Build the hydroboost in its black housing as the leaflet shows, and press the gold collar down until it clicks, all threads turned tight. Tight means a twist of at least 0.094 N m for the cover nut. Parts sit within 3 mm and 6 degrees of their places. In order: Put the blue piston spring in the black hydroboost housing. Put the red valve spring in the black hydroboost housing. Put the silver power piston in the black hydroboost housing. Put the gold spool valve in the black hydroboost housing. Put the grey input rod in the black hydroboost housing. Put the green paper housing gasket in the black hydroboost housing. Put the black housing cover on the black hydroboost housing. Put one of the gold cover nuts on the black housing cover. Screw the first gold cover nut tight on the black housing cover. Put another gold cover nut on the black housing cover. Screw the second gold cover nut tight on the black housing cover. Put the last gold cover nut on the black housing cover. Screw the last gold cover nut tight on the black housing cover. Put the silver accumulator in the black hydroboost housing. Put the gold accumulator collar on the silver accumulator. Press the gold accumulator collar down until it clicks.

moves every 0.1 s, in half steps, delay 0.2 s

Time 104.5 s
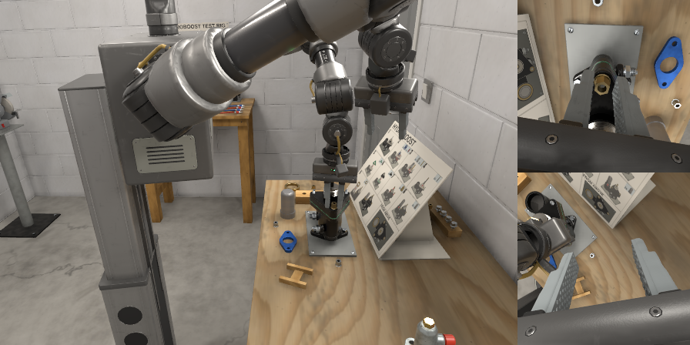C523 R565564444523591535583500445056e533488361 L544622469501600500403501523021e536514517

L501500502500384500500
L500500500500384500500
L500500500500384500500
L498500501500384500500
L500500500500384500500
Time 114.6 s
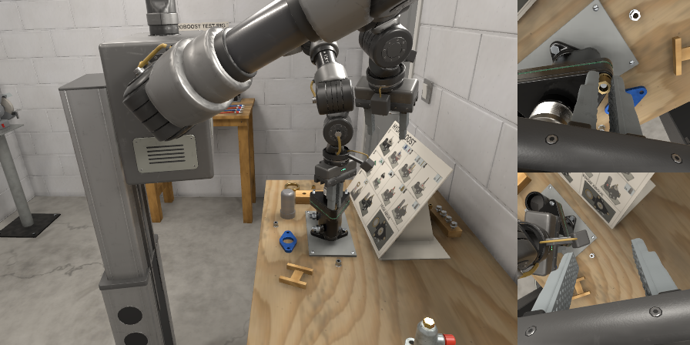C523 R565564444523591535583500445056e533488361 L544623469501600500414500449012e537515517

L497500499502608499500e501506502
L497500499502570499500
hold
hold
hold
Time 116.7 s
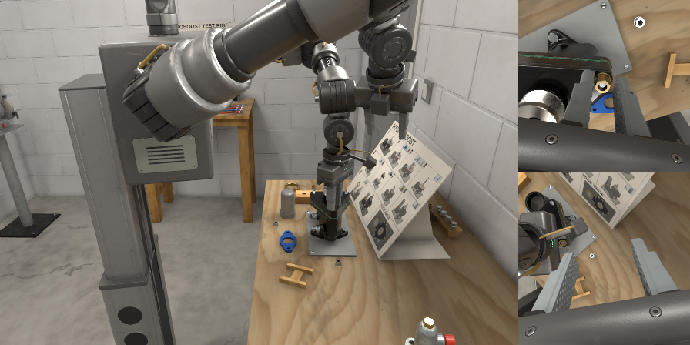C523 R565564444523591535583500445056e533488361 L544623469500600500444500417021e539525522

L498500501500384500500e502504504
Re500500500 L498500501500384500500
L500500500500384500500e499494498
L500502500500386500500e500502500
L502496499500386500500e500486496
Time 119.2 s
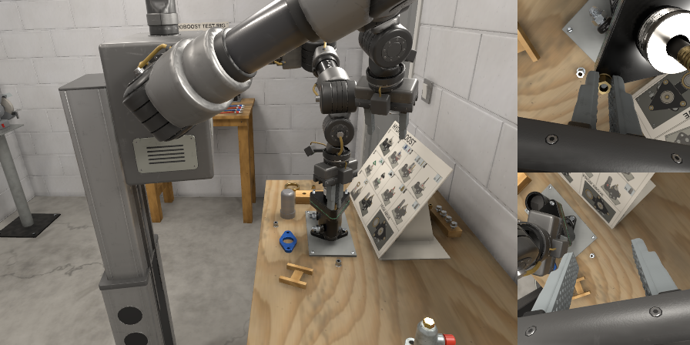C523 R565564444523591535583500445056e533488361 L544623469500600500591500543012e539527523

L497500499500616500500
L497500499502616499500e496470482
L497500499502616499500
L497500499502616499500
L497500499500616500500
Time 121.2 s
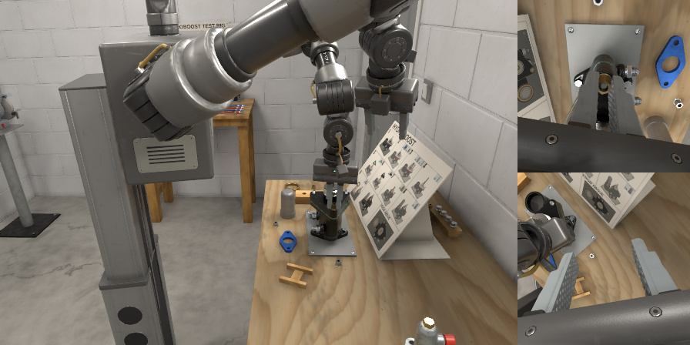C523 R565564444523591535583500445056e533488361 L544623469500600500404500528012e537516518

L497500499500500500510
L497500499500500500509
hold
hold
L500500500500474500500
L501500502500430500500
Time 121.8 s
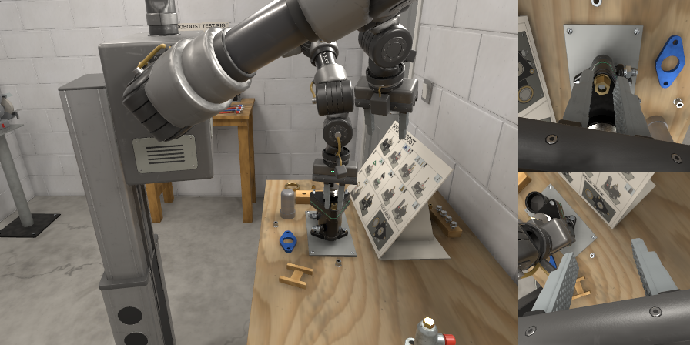C523 R565564444523591535583500445056e533488361 L544623469500600500404500529022e537516517

L501500502500396500500
L500500500500386500500
L500500500500384500500
L500500500500386500500
L500500500499384498500e503522510
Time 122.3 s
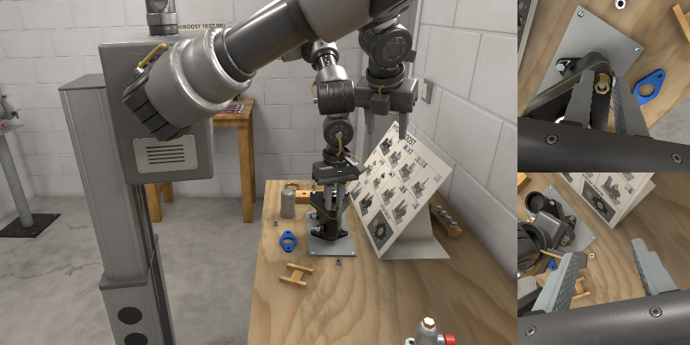C523 R565564444523591535583500445056e533488361 L544623469500600500406500466021e538521520

L500500500499384498500
L500500500500386500500
L500500500500384500500e502520508
L498500501500386500500e500502500
L498498501500384500500
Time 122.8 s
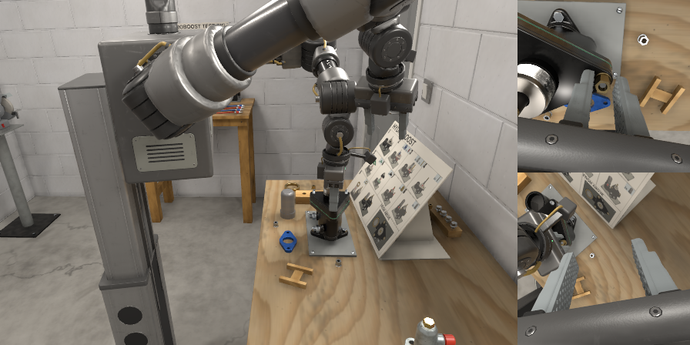C523 R565564444523591535583500445056e534487361 L544623469501600500483500402021e539528523

L499498498500384500500e501494497
L500502500498384501500
L500500500500386500500e499498498
L498502501500384500500e501502502
L500498500500386500500e501488497
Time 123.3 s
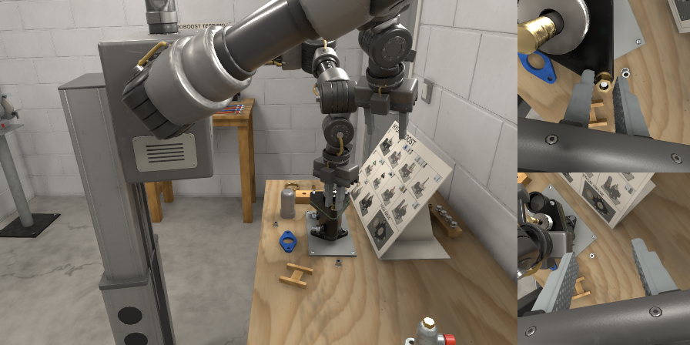C523 R565564444523591535583500445056e534487361 L544623469501600500576499435021e539529524

L500498500498386501500e498494501
L500500500500384500500e501502502
L498502501500384500500e500504500
L500496500500410500500
L498502501500454500500
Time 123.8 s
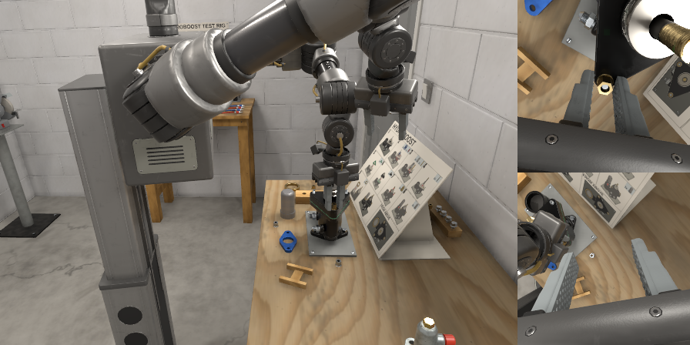C523 R565565444523591535583500445056e533488361 L544623469500600500594500534021e539529524

hold
hold
L500500500500500500479
hold
hold
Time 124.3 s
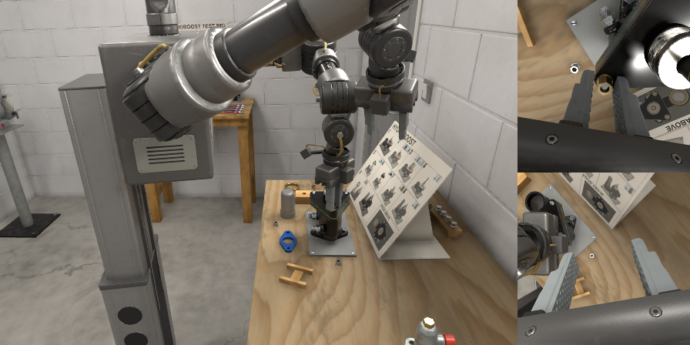C523 R565564444523591535583500445056e533488361 L544623469500600500573500569021e539529524

hold
L499498498500526500500
L499498498500570500500e499480494
L499498498500604500500
L499500498500616500500
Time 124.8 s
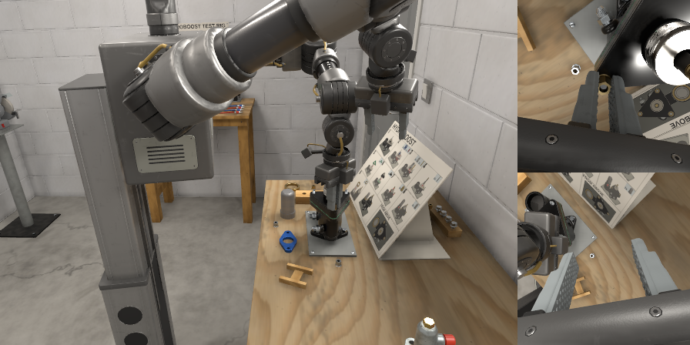C523 R565564444523591535583500445056e533488361 L544623469501600500581499559012e539529524

L499500498500616500500e496472484
L498500496500614500500
L496500497500616500500
L496500497500616500500e494470479
L496500497502614499500
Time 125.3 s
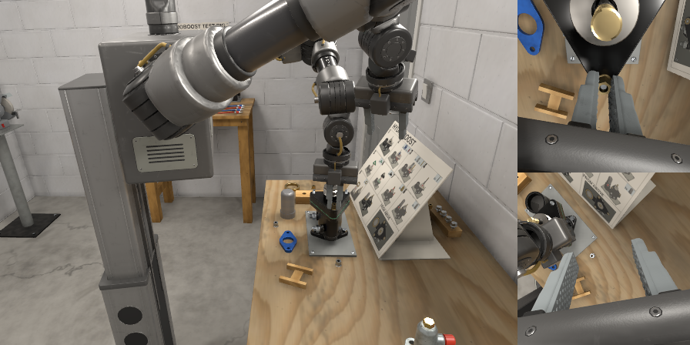C523 R565564444523591535583500445056e533488361 L544623469500600500592499461012e538522521

L496500497502616499500
L496500497500616500500e498494492
L496500497500614500500
L497500499500614500500e500502500
L497500499500616500500
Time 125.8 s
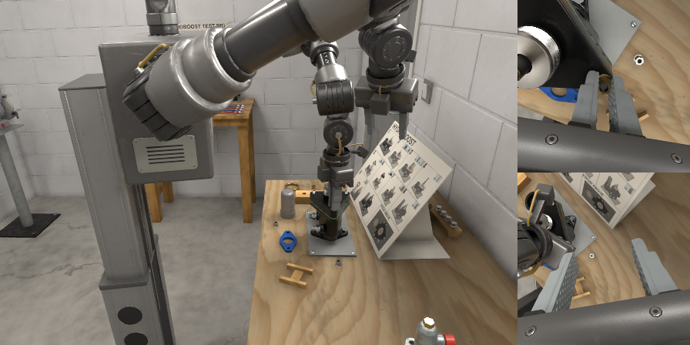C523 R565564444523591535583500445056e533488361 L544623469501600500512500401012e537516517

L497500499500616500500e501504502
L497500499500616500500
L497500499502614499500e501502502
L497500499502616499500
L497500499500614500500e501504502
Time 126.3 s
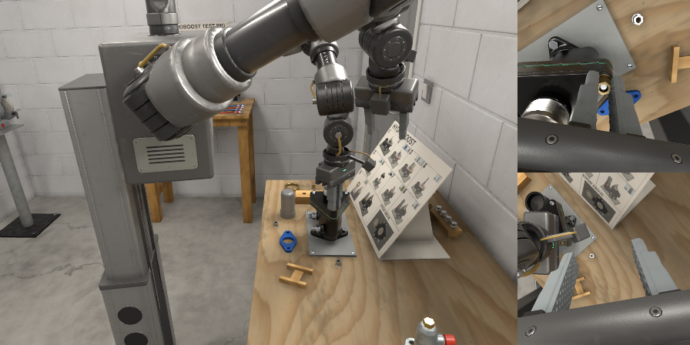C523 R565564444523591535583500445056e533488361 L544623469500600500420500440012e537515517

L497500499500616500500e502506504
L497500499502592499500e503512505
L497500499500550500500
hold
L498500501
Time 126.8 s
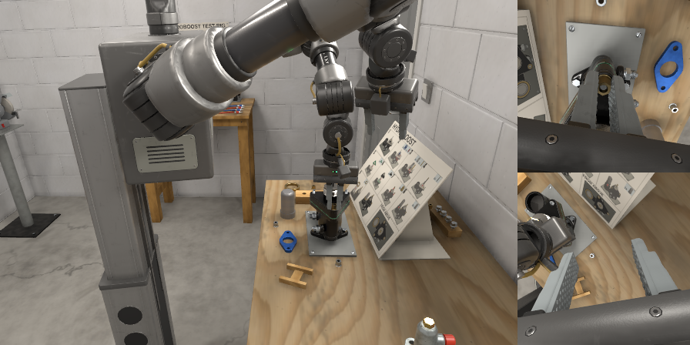C523 R565564444523591535583500445056e533488361 L544623469501600500403501525013e537516517

hold
L498500501500500500510
L498500501500500500509
hold
hold
hold
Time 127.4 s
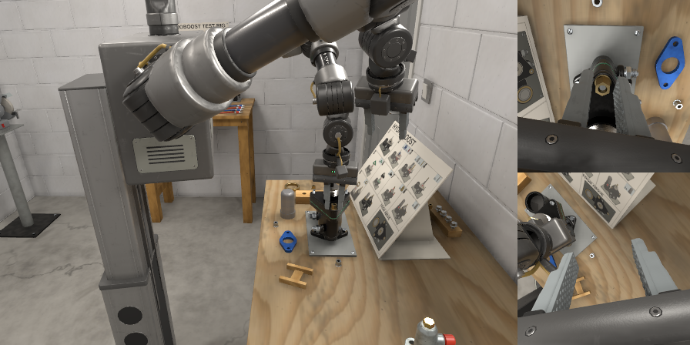C523 R565564444523591535583500445056e533488361 L544623469500600499404500528023e537516518

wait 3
L500478504
L503458510500500500512
L508448512
L511452508
L501458497501500502500
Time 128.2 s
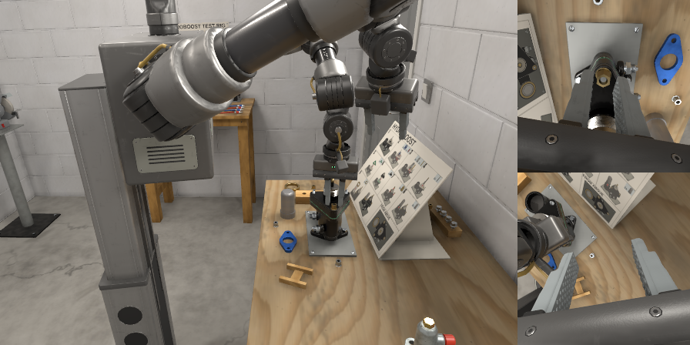C523 R565564444523591535583500445056e533488361 L544619470500600499404501528022e537513519

L489468487
L489482487
L495494494
hold
hold
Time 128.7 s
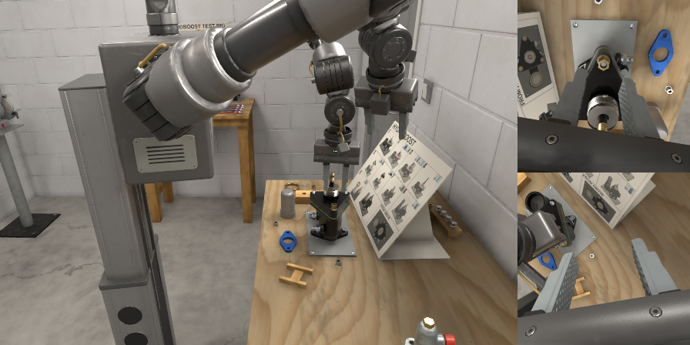C523 R565564444523591535583500445056e533488361 L544610469500600500404500528034e535506520

hold
hold
L500500500 B500500498
B500500490
B500500479
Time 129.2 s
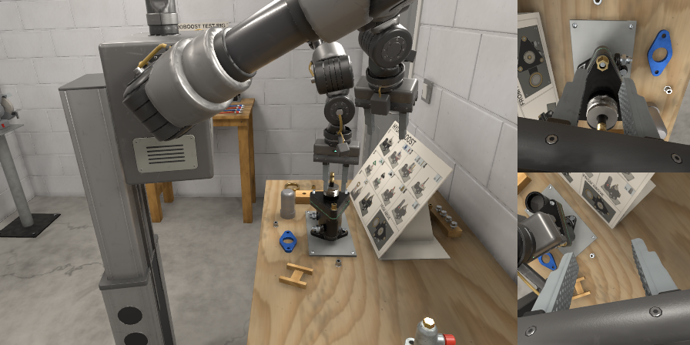C523 R565564444523591535583500445056e533488361 L544610469500600500404500528034e535506520

B500500468
B500500459
R497500495 B500500450
L498500496 B500500442
L498500496 B500500435
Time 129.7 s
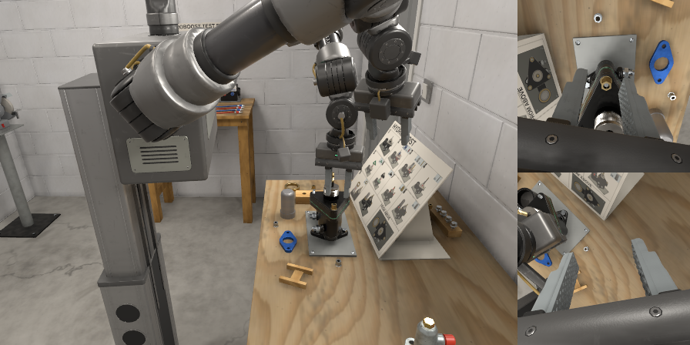C523 R563564433526591533578500438056e524488353 L544610459500600500407500536034e540506511

R499498498 B500500429
B500500425
L499498498500502500500 B500500422
B500500420
B500500419
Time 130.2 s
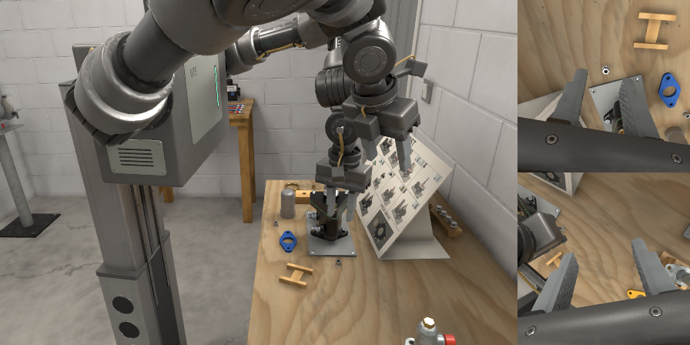C523 R551564401534591526560500420056e494488334 L540610432499600500419500558034e548506483

L498500501 B500500422
B500500425
B500500430
B500500435
B500500442
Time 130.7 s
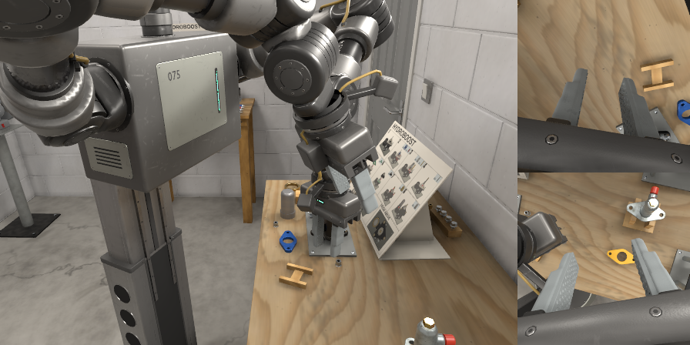C523 R528564370540591515534500406056e453488322 L526610402499600500440500580034e549506449

L502500504 B500500450
B500500459
R502500504 B500500468
B500500479
R504500503 B500500490
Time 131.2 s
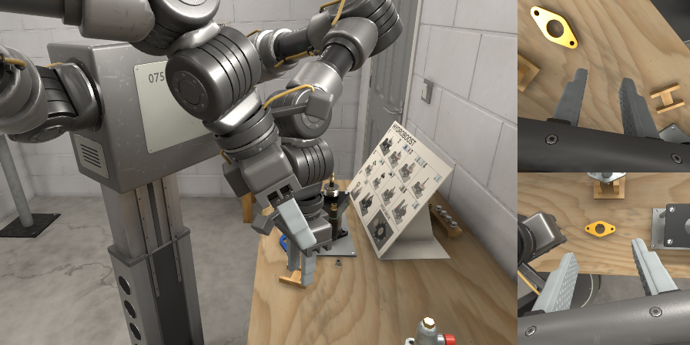C523 R507564352542591506514500401056e424488321 L511610385500600500458500591034e544506425

L504500503500498500500 B499500496
R504500503 B495500495
B490500490
B485500483
B481500478
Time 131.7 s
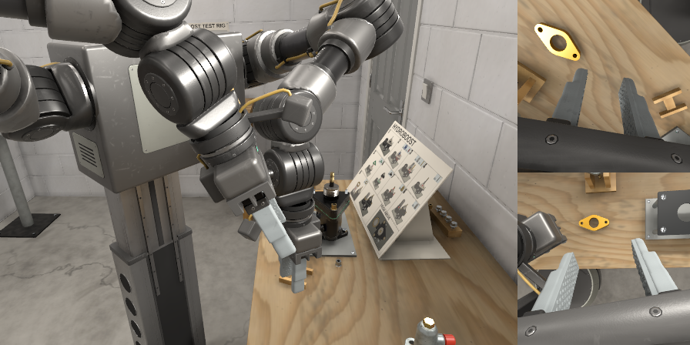C523 R502564350542591504510500400056e417488322 L508610382499600500461499592034e541506421

B476501472
L496498502 B471501467
L498498501 B467501463
R497498504 B464501460
R497498504 B460502454
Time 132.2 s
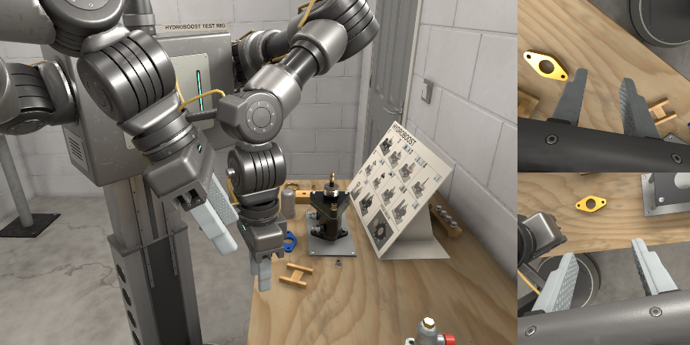C523 R483564352542591501501500400056e397488333 L492610384500600500470499595034e529506420

B455502449
B451502445
B447503442
L497498504 B444503437
B442504435
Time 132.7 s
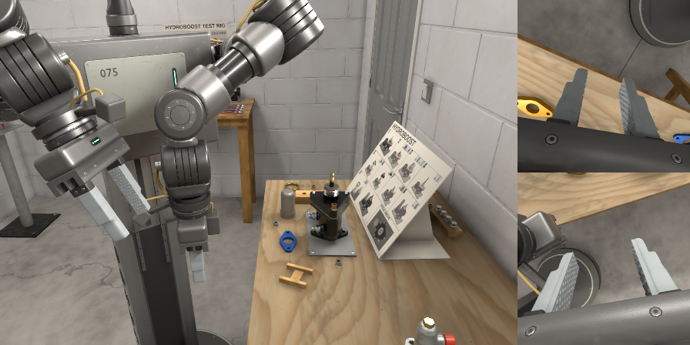C523 R448564362542591493483500401056e360488358 L462610391500600501487499599034e505506421

R499498503 B439504431
B436504428
B434505427
B432505423
B430505422
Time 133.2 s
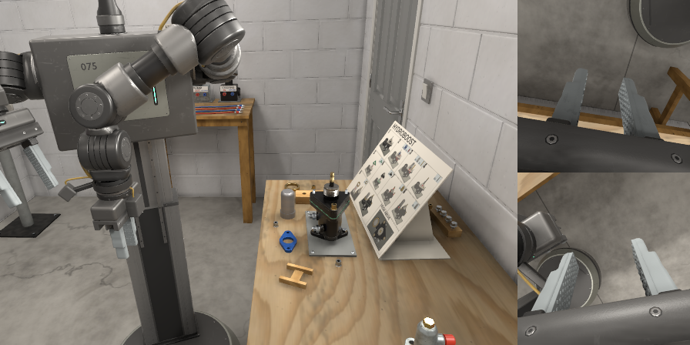C523 R402564387539591483459501409056e315488406 L423610412500600501512499599034e472506429

L502498504498502501500 B428505421
B427506418
L503500501500500500500 B425506416
R502498504498502501500 B425506417
B424506416
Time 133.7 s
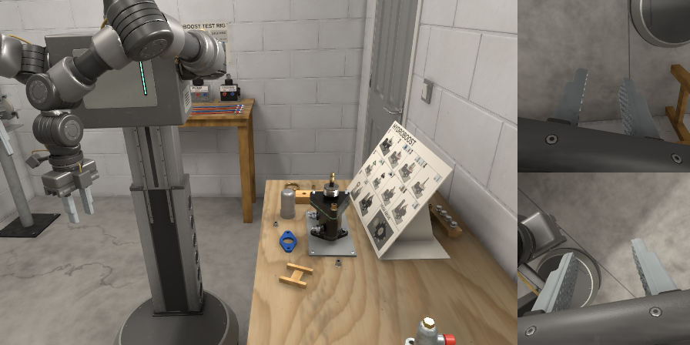C523 R357564430532591472433500425056e280488474 L384610448500600500542500591034e437506450

B424507415
L505498502 B425507416
B426507418
R505500497 B425507419
B427506420
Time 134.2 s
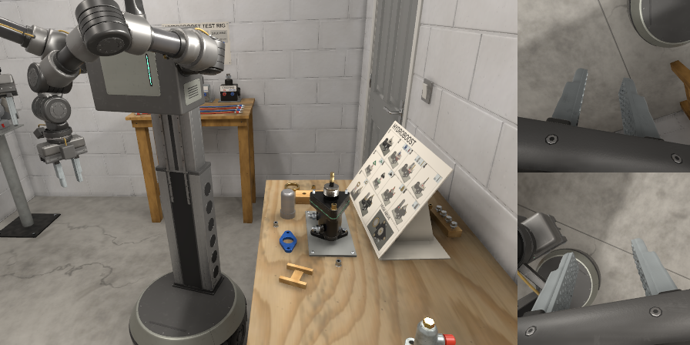C523 R326564490521590463413500451056e267488556 L357610498500600500569500572034e407506482

B428506422
B430506422
B432506425
B434505429
B436505432
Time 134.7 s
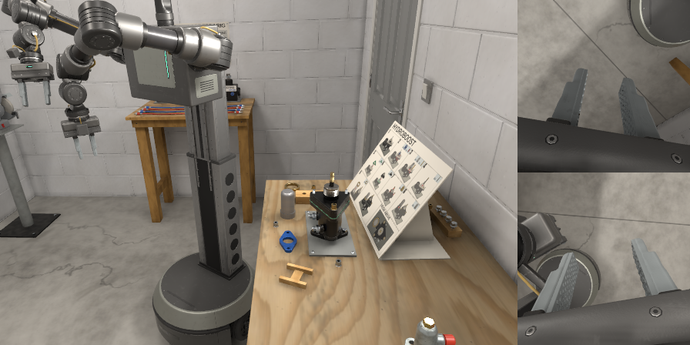C523 R316564554508590458402500481056e280488634 L348610551500600500588500548034e391506521

L504500496 B440505435
B443504438
R502500495 B445504443
B448503446
B452503451
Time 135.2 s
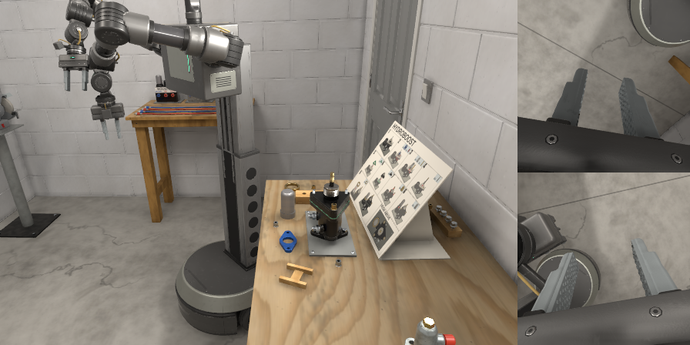C523 R323564609496590457400500508056e310488696 L354610598500600500597500522034e387506557

B456502456
B460502460
B464502464
B468501469
B472501475
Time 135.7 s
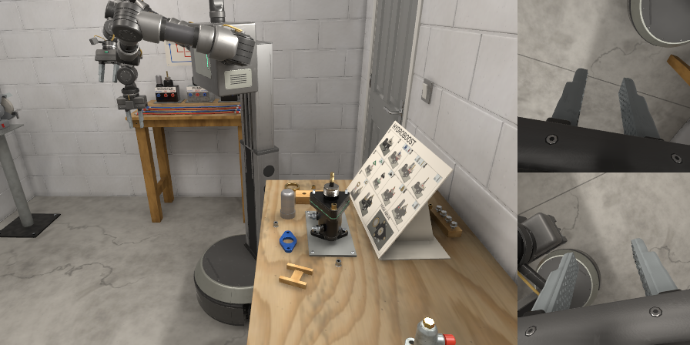C523 R339564648488590459404500528056e343488736 L366609631500600500600500502034e390506585

L500500496 B476501479
B481500483
R497502495500498500500 B486500488
B491500491
B495500494
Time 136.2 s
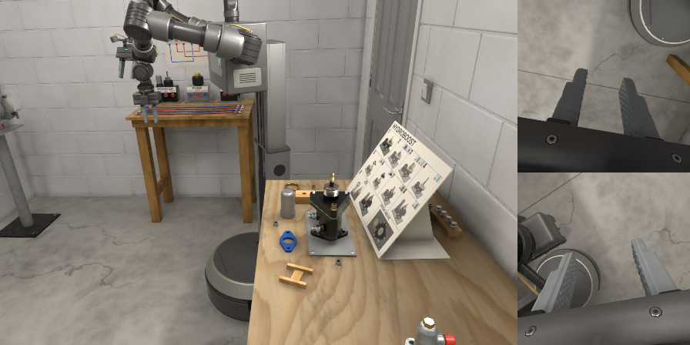C523 R351564667483590461408500538056e365488754 L377609647500600500600500491034e395506599

L496502497 B498500500
R499500498 B500500508
B500500518
B500500529
L503500496 B500500540
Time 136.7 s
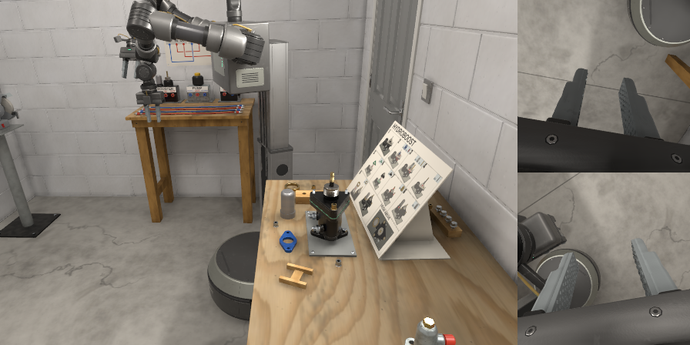C523 R353564668484590460407500538056e368488755 L379610648500600500600500491034e398506600

R502500495 B499500550
B499500558
L501500497 B499500566
L501500497500498500500 B499500572
B498500576
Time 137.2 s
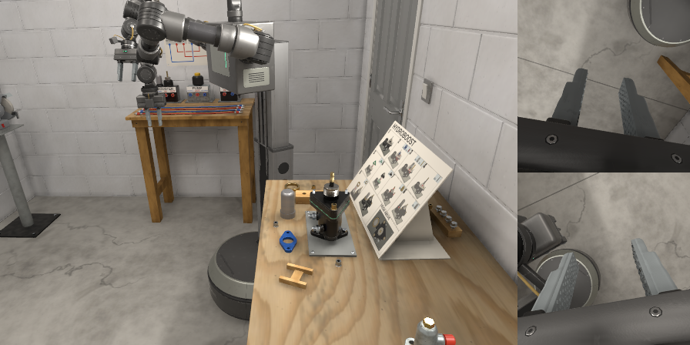C523 R356564647490590458403500522056e357488735 L384610631500600500600500507034e411506587

R503498496 L504498498 B498500578
R504498498 B499500579
B499500580
B498500578
B498500576
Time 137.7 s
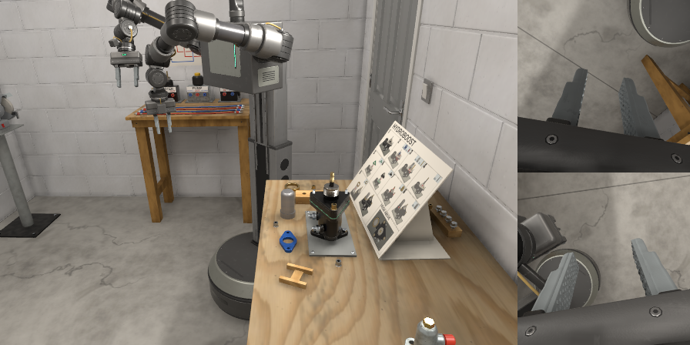C523 R370564611502590457400500494056e345488696 L402610605500600500593500536034e439506569

B499500572
L501500502 B499500565
B498500558
B498500550
R497500504 B499500541
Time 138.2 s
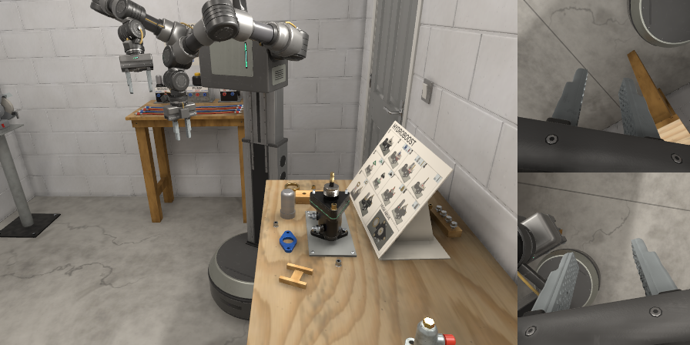C523 R392564582514591460406500467056e345488658 L425610585500600500580500560034e471506561

L497498504 B500500531
R497500504 B500500521
B499500510
R496498502 L496500502500502500500
R497498504
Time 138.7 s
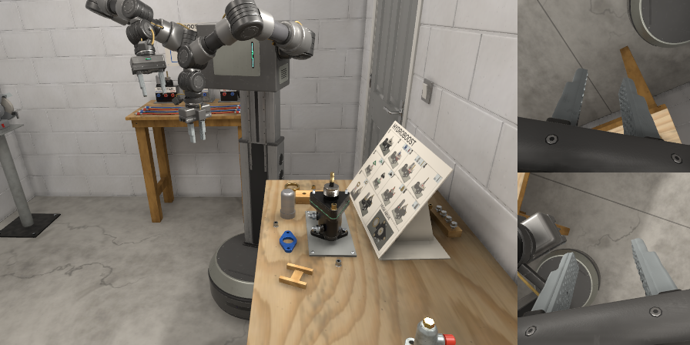C523 R407564570519591462411500454056e349488638 L438610577500600500571500571034e487506560

hold
hold
hold
L526508498501490502500
L550518497503480505500
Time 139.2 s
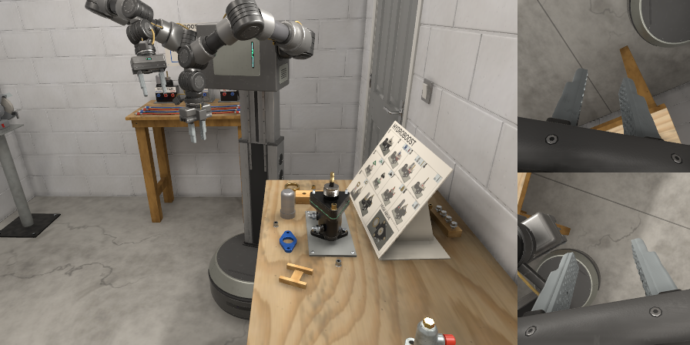C523 R407564571520590462412500453056e349488638 L438610578500600500571500570034e487506561

L572526497505472506500
L585528495506468508500
L587530495506464508500
L584530494504464509500
L583530496504466507500
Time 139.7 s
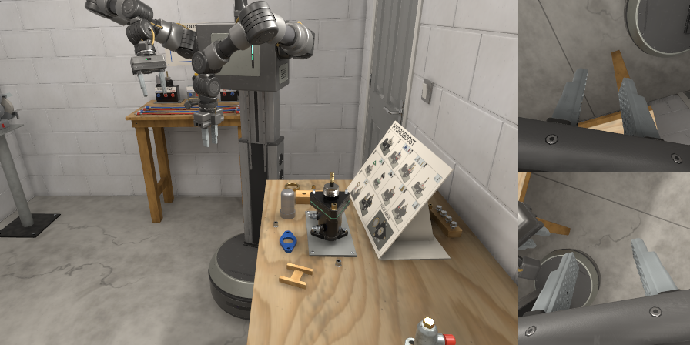C523 R407564571520590462411500453056e349488638 L452614577496600503557500582034e500510552

L589530495504468507500e597528471
L594532495502468508500e600530477
L597534494503464510500e610536483
L595534493503464510500e620546489
L595534493503464510500e638564498
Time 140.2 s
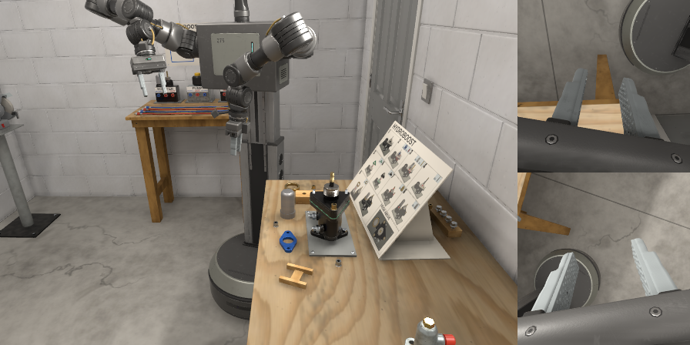C523 R406564571520590462411500453056e349488638 L475622575487599504529500596034e525518543

L595532493500464509500e643566509
L592532492498464510500e644564528
L594534491498464510500e652562544
L595532493498466510500
L595532493497466508500
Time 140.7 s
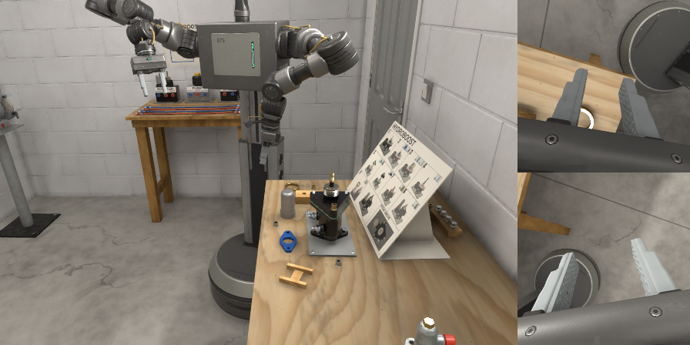C523 R407564571520590462412500453056e349488638 L499631572477597499496500600034e561533543

L592532492497468508500
L588530492497468508500
L583528492496466509500
L585528491496464509500
L585528491496466509500
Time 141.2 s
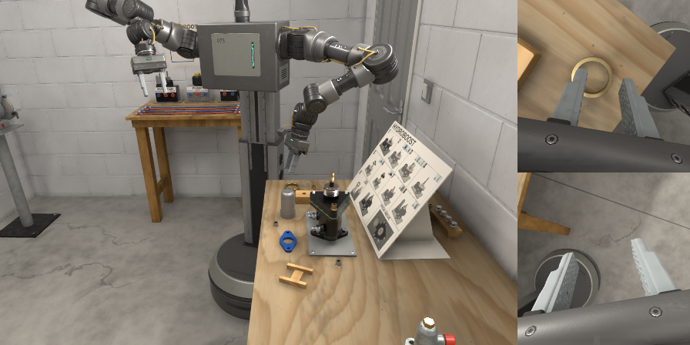C523 R407564571520590462412500453056e349488638 L524640569471595489466500594034e598544562

L572524493495472507500
L553518494496478504500
L527510495499488503500
hold
hold
